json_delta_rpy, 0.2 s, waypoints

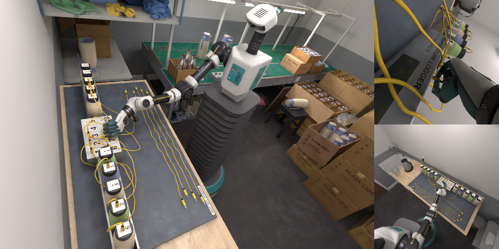R 785 -237 120, 88 -39 -26, 40 92 -3, 0, tips 17 39 105, 18 58 108, 7 45 62, -11 43 56, -22 42 51. Base. Camera 1065 404 870, -62 -39 -68, -68 70 21

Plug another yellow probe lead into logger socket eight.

{"arm": {"position": {"x": -1.8, "y": 0.8, "z": -8.2}, "rotation": {"roll": -0.1, "pitch": 0.4, "yaw": 0.1}, "thumb": {"thumb_x": 4.7, "thumb_y": 20.7, "thumb_z": -14.9}, "index": {"index_x": 5.1, "index_y": -21.1, "index_z": -15.3}, "middle": {"middle_x": 0.0, "middle_y": 0.0, "middle_z": -0.1}, "ring": {"ring_x": 0.4, "ring_y": -1.1, "ring_z": 0.5}, "little": {"little_x": 0.8, "little_y": -0.8, "little_z": 0.6}}, "base": {"forward": -0.1, "left": -0.5, "turn_left": 0.0}}
